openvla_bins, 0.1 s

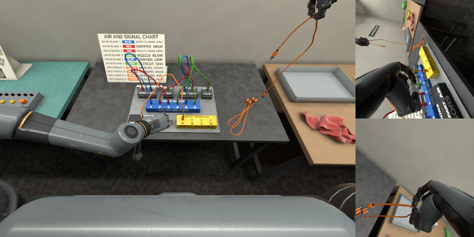R 482 -355 491, 33 58 74, 26 -82 52, 0, tips 18 36 108, 24 52 110, 6 45 63, -14 43 56. L -84 13 633, -16 -16 97, -96 27 -11, 10, tips 17 -28 107, 26 -65 109, 6 -44 75, -13 -41 67. Base. Head 0 57. Camera 714, 0 -54 -84

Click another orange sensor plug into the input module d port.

128 128 128 128 128 128 0 128 128 128 128 128 128 128 128 128 128 128 128 128 128 128 128 128 128 27 128 128 128 128 128 128 128 128 128 128 128 128 128 128 128 128 128
